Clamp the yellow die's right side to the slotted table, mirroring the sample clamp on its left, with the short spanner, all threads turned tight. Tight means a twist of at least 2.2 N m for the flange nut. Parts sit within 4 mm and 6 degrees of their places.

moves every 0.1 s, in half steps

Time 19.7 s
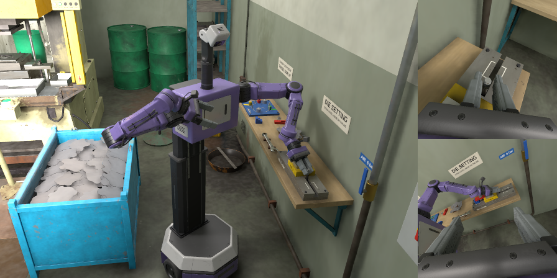C527 R509648585586544527514531406094e401676593 L626731606540559430413501451023e624668721

hold
hold
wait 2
L500490500
L500476500497500501500
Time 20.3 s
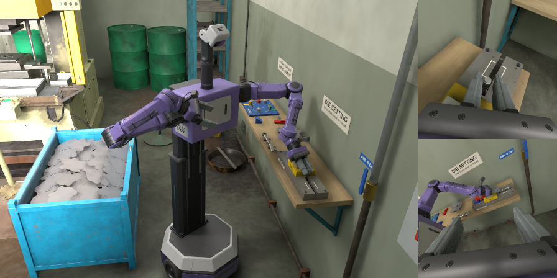C527 R509648585586544527514531406094e401676593 L626730606540559430413501451023e624668721

L502452505e498492521
L505436515497500501540
L513440547501502503540
L521458582507504505538
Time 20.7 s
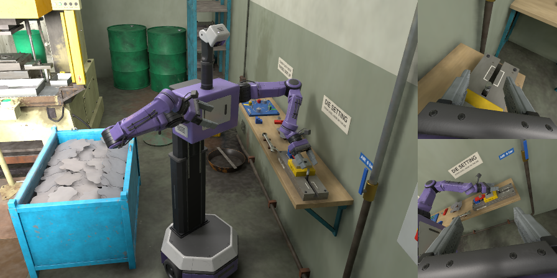C527 R509648584586544527514531406094e401676593 L627721610539559429412500452063e624666726

L528476611511506505500
L530486622512506507500
L529492620512506507500
L526494606510506506500
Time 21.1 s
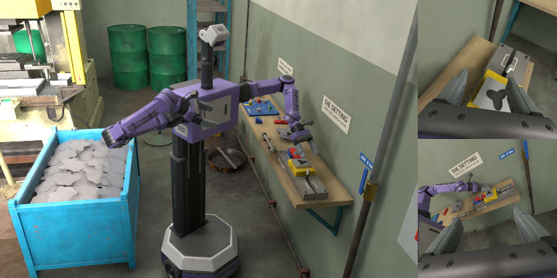C527 R509647585586544527514531406094e401676593 L632719630535565432411500455071e618666747

L519496581509506504500
L514498555507504503500
L507500531
L505500515
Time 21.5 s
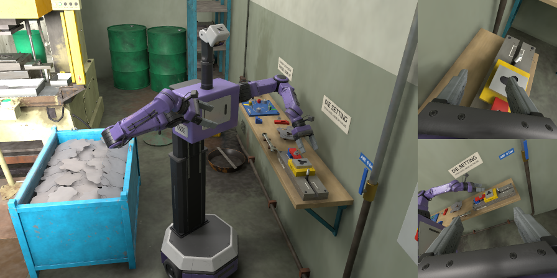C527 R509648585586544527514531406094e401676593 L634718639532568434410500457071e612670758

hold
hold
hold
hold
B495500494
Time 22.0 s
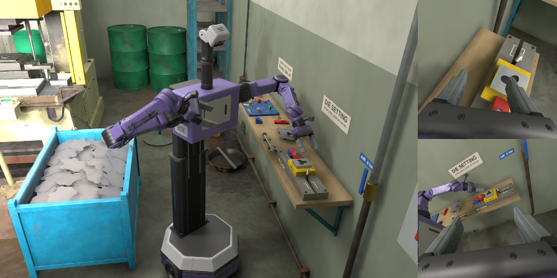C527 R509648585586544527514531406094e401676593 L634718639532568434410500457071e612670758

B486500483
B476501470
L492494503 B467501458
R489496506 B459502448
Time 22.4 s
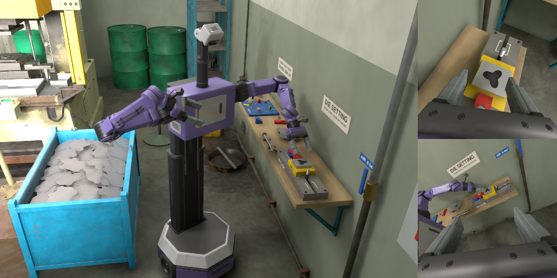C527 R492648592588544519505531405094e388675608 L622718634525568431406500465071e611670756

B452503440
R497498503 L498500499 B446504432
B441504428
B437504425
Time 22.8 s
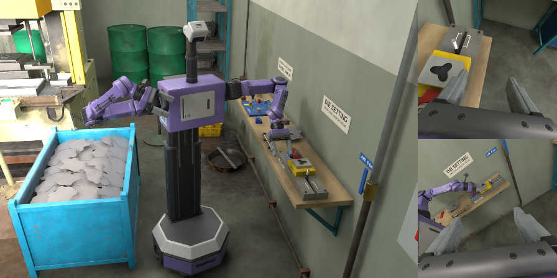C527 R458648614590544501485531406094e360676649 L593718628511568428401500485071e608670750

B436505423
B436505422
R502500501 B438505424
B441504430
